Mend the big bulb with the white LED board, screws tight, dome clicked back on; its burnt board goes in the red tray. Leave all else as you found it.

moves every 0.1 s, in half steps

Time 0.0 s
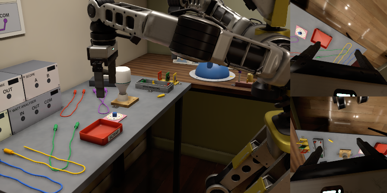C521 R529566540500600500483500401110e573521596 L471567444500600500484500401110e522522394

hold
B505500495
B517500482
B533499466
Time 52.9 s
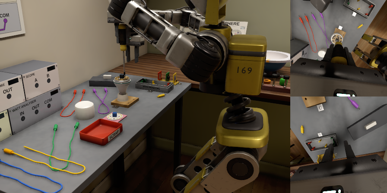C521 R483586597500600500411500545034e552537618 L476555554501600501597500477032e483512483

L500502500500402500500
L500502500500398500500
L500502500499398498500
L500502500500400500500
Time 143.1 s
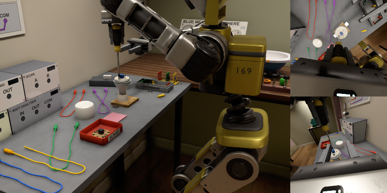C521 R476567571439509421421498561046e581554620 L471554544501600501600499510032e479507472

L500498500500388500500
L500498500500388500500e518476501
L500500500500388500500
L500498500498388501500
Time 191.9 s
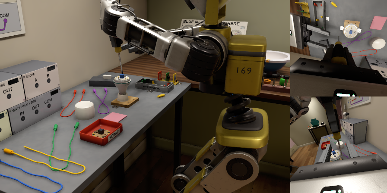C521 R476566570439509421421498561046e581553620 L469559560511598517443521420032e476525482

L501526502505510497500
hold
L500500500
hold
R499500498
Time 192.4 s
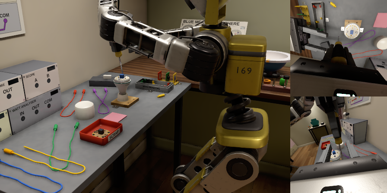C521 R476565570439509421421498561046e581553620 L469563561513597519440523424032e474527481

R489500485
R479502470
R474504463499500498500
R473504466
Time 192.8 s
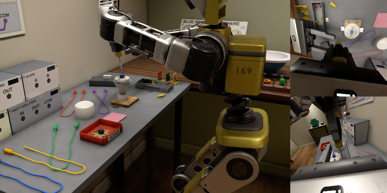C521 R471566564439509421421499561046e576555621 L469563561513597519440523424032e474527481

R478502471
R483502477
hold
hold
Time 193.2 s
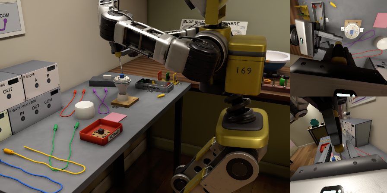C521 R468566560439509421421499561046e572556620 L469563561513597519440523424032e474527481

R500500500
R500500500500500500460
R500500500500500500460
R500500500500500500460
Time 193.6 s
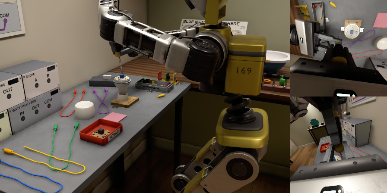C521 R468566560439509421421499561029e572556620 L469563561513597519440523424032e474527481

hold
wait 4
L502500499500500500522
hold
hold
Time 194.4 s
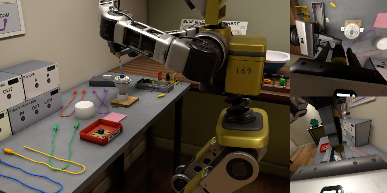C521 R468567560439509421421499561029e572556620 L470563561513597519440523424054e474527481

hold
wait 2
L496476495
R500500504502500499500 L491448491
R495508522502510490500 L491428486
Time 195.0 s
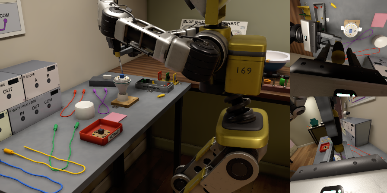C521 R468567561439510422421499562029e572556620 L468556559513597519440523423054e475525481

R488516545502520481500 L491422484
R485520558503524477500 L491418484498500501500
R485522562502526475500 L489426481
R486524561501528473500 L476472463495498504500
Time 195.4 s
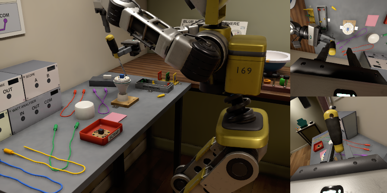C521 R465572573428523434435512575029e575552621 L466540555512598518440522423054e481516483

R486524560503528472500 L463526444492496506540
R485524562503528474500 L456562439491498504540
R485524564503528474500 L460574441493498503540e453530436
R487524563501528473500 L463578444493498503512
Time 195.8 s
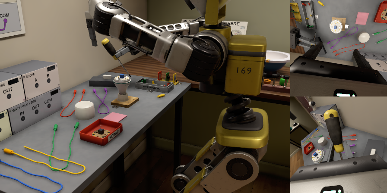C521 R462577587422539451455521587029e576549621 L457553542508599513441515421102e471520471

R486524561501528473500 L465578443493498503500
R486524561503528472500 L466578445493498503500
R489524562503528472500 L464576446495498504500
R489524562503528472500e479478498 L463576444495498504500
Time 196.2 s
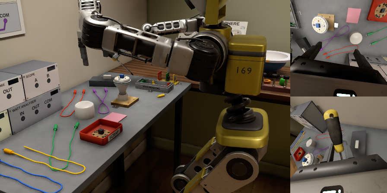C521 R460582600424556468479526594029e574545621 L449570530505599509442510419102e465528459

R489524562502526475500e475476498 L463576444493498503500
R492522563502528475500e472478497 L465578448493500503500
R492524563503528472500e470482496 L468578449495500503500
R490524564503526474500 L468582451495498503500
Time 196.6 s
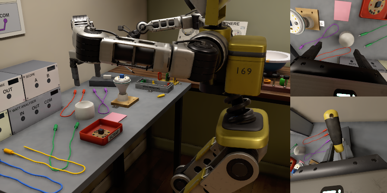C521 R457588614432571483504526596029e568541621 L442587519503600504442505419102e461537449

R491524566503526474500 L471580456495498504500
R492528568503528474500 L479570470494498505500
R492530568503528474500 L487554482
R494534562502526475500 L495530494496500502500
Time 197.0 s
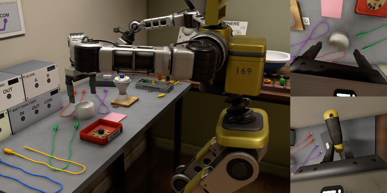C521 R456594629445583498528521594029e558538619 L438601513500600500443501418102e461543445

R496534553502526475500
R498534543503528474500
R499534536503528474500
R502534528503528472500
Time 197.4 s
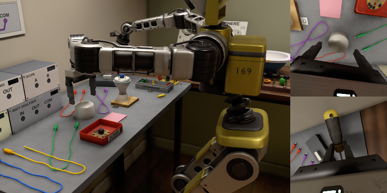C521 R455602638463592508550512586029e546538615 L438601513500600500443500418102e461544445

R505536520503526474500
R503540512504524476500
R503544507502520479500
R498548505501512488500
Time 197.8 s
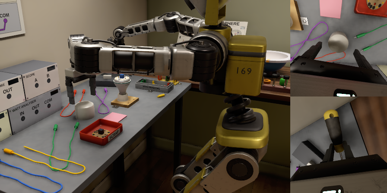C521 R456611640481597514565501576029e534541609 L438601513500600500443500418102e461544445

R494550507
R495536504
R498518501500500500500
hold
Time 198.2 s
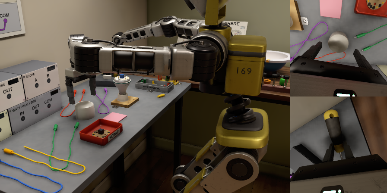C521 R455618641481597515565501576029e530546607 L438601513500600500443500418102e461544445

hold
R500500500
hold
R500500500500500500519
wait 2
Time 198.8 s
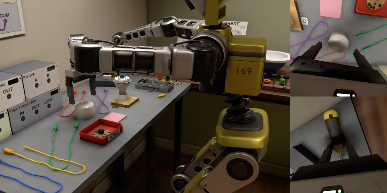C521 R455618641482597515565501576048e530546607 L438601513500600500443500418102e461544445

hold
hold
hold
R504476498
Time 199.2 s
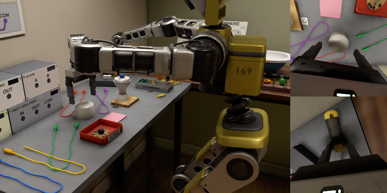C521 R455617641482597515565501576048e530546607 L438601513500600500443500418102e461544445

R510452493
R516436491
R524430491
R542428487e557446524
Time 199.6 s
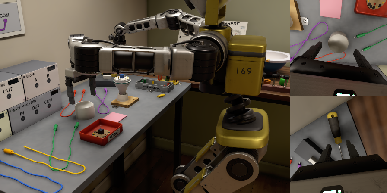C521 R459603639482597515565501576048e536538610 L438601513500600500443500418102e461544445

R562430482
R574434479
R578440477
R581444476
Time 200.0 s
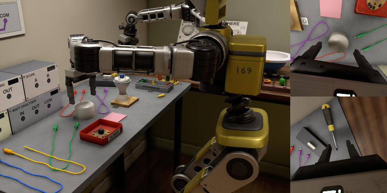C521 R475589634481597515565501576048e554529616 L438601513500600500443500418102e460543445

R579450477e585504518
R566470481e568516513
R549492486
R525500493
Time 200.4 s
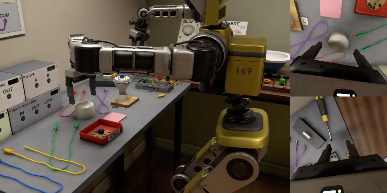C521 R488584630481597515565501576048e570531619 L438601513500600500443500418102e461544445

hold
hold
hold
hold
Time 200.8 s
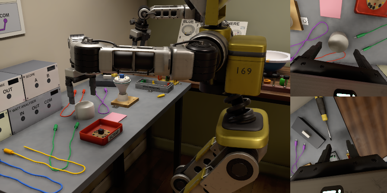C521 R488584630482597515565501576048e571531619 L438601513500600500443500418102e461544445

L502522499
L504546498
L502560499
L500558500
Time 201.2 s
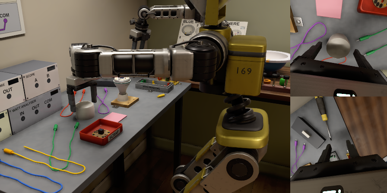C521 R488584630482597515565501576048e570531619 L438611513500600500443500418102e460547445

L500550500
L500536500
L500518500
hold
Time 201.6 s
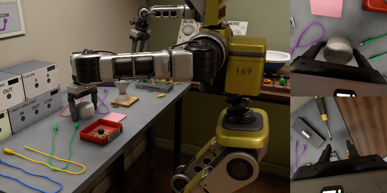C521 R488584630482597515565501576048e570531619 L438617513500600500443500418102e461551445

hold
L500500500500500500460
L500500500500498500460
L500500500500498500460
L500500500500500500490
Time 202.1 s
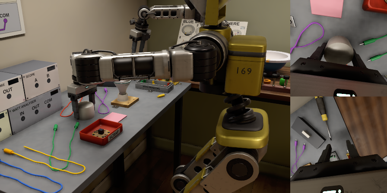C521 R488584630482597515565501576048e570531619 L438617513500600500443500418075e461551445

L500500500500500500490
L500500500500500500490
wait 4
L500474500
L500446500
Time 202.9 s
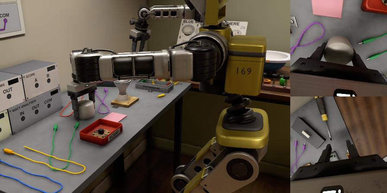C521 R488584630482597515565501576048e570531619 L438614513500600500443500418075e461551445

Re500498500 L500422500e500454496
L503410501
L503402503
L508402507
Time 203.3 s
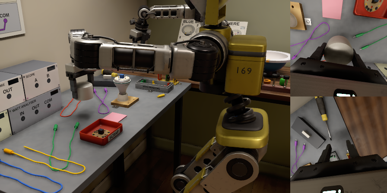C521 R488584630482597515565501576048e570531619 L438594513500600500443500418075e461541445

L518406520
L533416533
L549436550
L559456561
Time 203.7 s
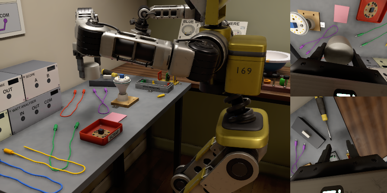C521 R488584630482597515565501576048e570531619 L447578522500600500443500418075e462532451

L566476566
L569490569
L570500571
L568504572
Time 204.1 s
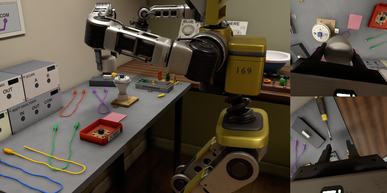C521 R488584630482597515565501576048e570531619 L462576537500600499443499418075e466530464

L568508572
L565516565
L544530543
L518538520
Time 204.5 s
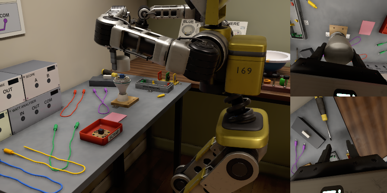C521 R488584630482597515565501576048e570531619 L473580548500600499443499418075e471531476

L504526505
hold
L500500500
hold
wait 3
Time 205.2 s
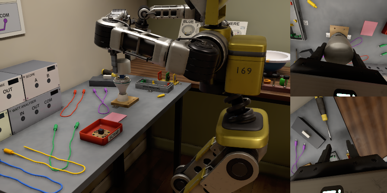C521 R488584630482597515565501576048e570531619 L474583549500600500443500418075e470533477

L500514500
L499526498
L499532498
L500530500
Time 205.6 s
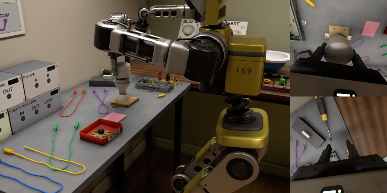C521 R488584630482597515565501576048e570531619 L473587548500600500443500418075e470535477

L500526500
L500520500
L500514500
L500512500
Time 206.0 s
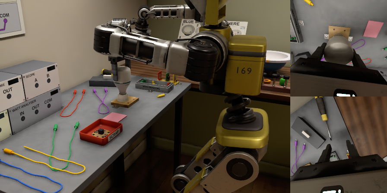C521 R488584630482597515565501576048e570531619 L474591549500600500443500418075e469537477

L500516500
L500520500500502500500
L500526500
L500530500
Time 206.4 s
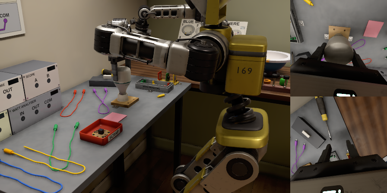C521 R489583630482597515565501576048e570531619 L474591549500600500443500418075e469537477

L500530500500500500500
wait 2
L500534500
L500536500
L499538498
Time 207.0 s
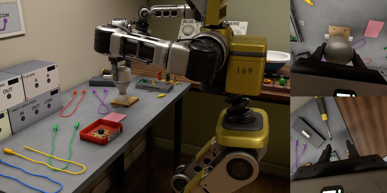C521 R489583630482597515565501576048e570531619 L474592549499600501443501418075e469537476

hold
hold
hold
L500520500
L500506500
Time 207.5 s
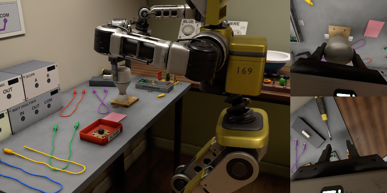C521 R489584630482597515565501576048e571531619 L473592549499600501443500418075e469537476

L502502499
L501498497
R500500500
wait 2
L500500500
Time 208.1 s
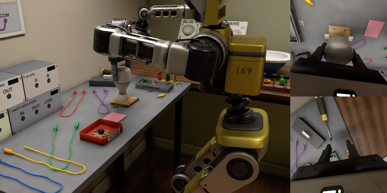C521 R488584630482597515565501576048e570531619 L473592549499600501443500418075e469537476

L500500500497500499523e503492503
hold
hold
hold
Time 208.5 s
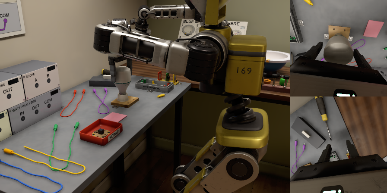C521 R488584630482597515565501576048e570531619 L473592549500600500443500418098e470536477

hold
L500502500
hold
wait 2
L502474499
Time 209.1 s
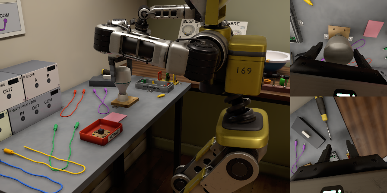C521 R488584630482597515565501576048e571531619 L473592549500600500443500418098e470536477

L502446499
L501428497
L505424491
L522426470
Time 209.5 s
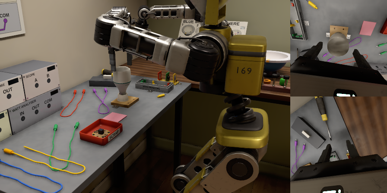C521 R488584630482597515565501576048e571531619 L474578548500600500443500418098e471529476

L536436450
L536452448
L528466461500500500500
L517484479
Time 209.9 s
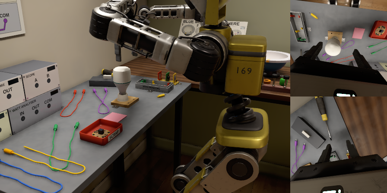C521 R488584630482597515565501576048e571531619 L480568539500600500443500418098e469523468

L506496493
hold
hold
hold
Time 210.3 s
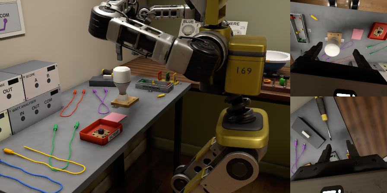C521 R488584630482597515565501576048e571531619 L482566537500600500443500418098e469523467

hold
hold
hold
hold
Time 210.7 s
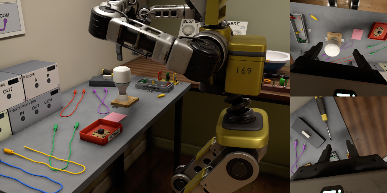C521 R488584630482597515565501576048e571531619 L482566537500600500443500418098e469523467

hold
hold
hold
hold
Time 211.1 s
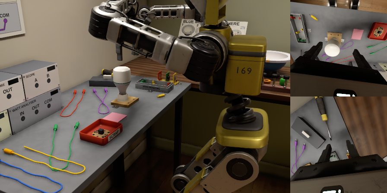C521 R488584630482597515565501576048e571531619 L482566537500600500443500418098e469523467

done
